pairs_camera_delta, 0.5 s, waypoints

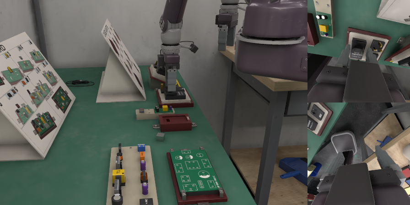R 285 -225 1122, 1 92 38, 51 -34 79, 94. L 61 -63 1052, 1 92 38, -10 -38 92, 48. Base. Camera 422, -1 -92 -39

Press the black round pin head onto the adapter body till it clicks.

R: position x=+0 y=+0 z=-1 rotation rx=+0.1 ry=+0.0 rz=+0.0 | L: position x=+24 y=-88 z=-35 rotation rx=-0.1 ry=+0.0 rz=+0.0 grip=+46 | base forward=+0 left=+0 turn_left=+0.0
